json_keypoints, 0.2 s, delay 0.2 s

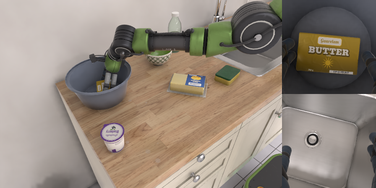R 588 -222 84, 54 16 -82, 34 -94 4, 126, tips 0 -75 146, 12 74 147, -12 74 147. L 672 702 43, 15 40 -91, 93 -36 -1, 114, tips 0 66 146, 12 -65 147, -12 -65 147. Camera 69 901 500, 66 -40 -64, -56 -83 -7
{"right": {"points": [522.7, -241.6, 182.6, 563.3, -153.7, 80.9, 612.8, -291.0, 86.8], "thumb": [0.0, -74.8, 145.6], "index": [11.5, 73.6, 146.7], "middle": [-11.5, 73.6, 146.7]}, "left": {"points": [654.0, 654.1, 151.8, 734.1, 677.4, 42.7, 609.6, 725.7, 43.4], "thumb": [0.0, 65.9, 145.7], "index": [11.5, -64.5, 147.2], "middle": [-11.5, -64.9, 147.2]}}

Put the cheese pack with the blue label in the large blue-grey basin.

{"right": {"points": [522.6, -241.7, 182.6, 563.3, -153.7, 81.0, 612.7, -291.1, 86.8]}, "left": {"points": [643.5, 639.7, 239.6, 724.1, 661.6, 130.6, 600.4, 712.2, 131.2], "thumb": [0.0, 66.6, 145.6], "index": [11.5, -65.5, 147.0], "middle": [-11.5, -65.7, 147.1]}}
